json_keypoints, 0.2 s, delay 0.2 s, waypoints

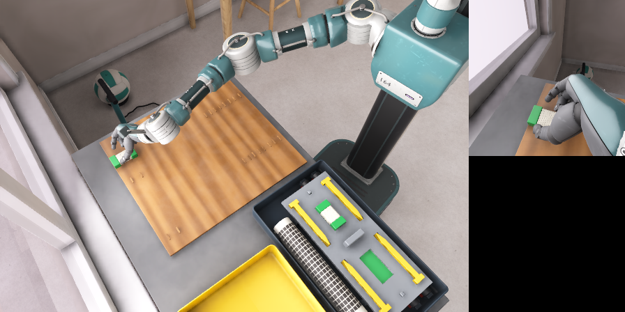R 747 -492 51, 60 -10 -79, -16 -99 0, 30, tips 16 16 124, 15 77 126, 7 44 74, -10 41 65, -21 39 59. Base. Camera 873 179 1005, -33 -37 -87, -71 70 -3
{"arm": {"points": [674.9, -480.1, 146.0, 751.4, -467.2, 51.2, 743.6, -516.1, 51.2], "thumb": [15.6, 16.1, 124.5], "index": [15.2, 77.3, 125.7], "middle": [6.5, 44.0, 73.7], "ring": [-9.6, 40.7, 65.3], "little": [-21.1, 38.9, 59.2]}, "base": [0.0, 0.0, 0.000]}

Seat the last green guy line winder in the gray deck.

{"arm": {"points": [673.7, -479.5, 130.6, 750.2, -466.3, 35.8, 742.4, -515.7, 35.8], "thumb": [15.6, 16.0, 124.5], "index": [15.2, 78.1, 125.6], "middle": [6.6, 44.1, 73.0], "ring": [-9.6, 40.8, 65.5], "little": [-20.8, 38.9, 59.2]}, "base": [-0.2, 0.7, 0.000]}
